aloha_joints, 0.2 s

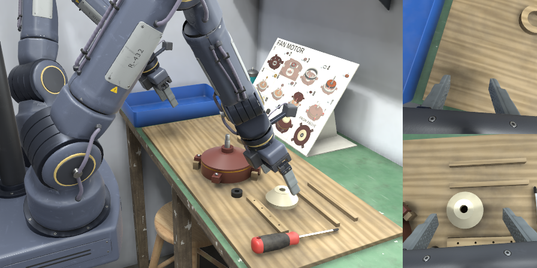R joints -10 34 -10 115 104 -13 70, 520 -194 87, 48 1 -88, 2 -100 0, 98. L joints 34 14 27 128 104 -23 61, 435 292 135, 47 7 -88, 14 -99 0, 58. Torso joints 513. Base. Camera 9 -875 568, 38 83 -41, 91 -42 0
[0.592, 0.242, 0.468, 2.229, 1.818, -0.410, 1.070, 0.53, -0.181, 0.593, -0.182, 1.999, 1.809, -0.230, 1.216, 0.89, 0.513, 0.000, 0.000, 0.000]

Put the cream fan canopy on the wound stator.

[0.592, 0.241, 0.468, 2.230, 1.818, -0.410, 1.070, 0.53, -0.236, 0.650, -0.217, 1.971, 1.752, -0.214, 1.314, 0.89, 0.513, 0.000, 0.000, 0.000]
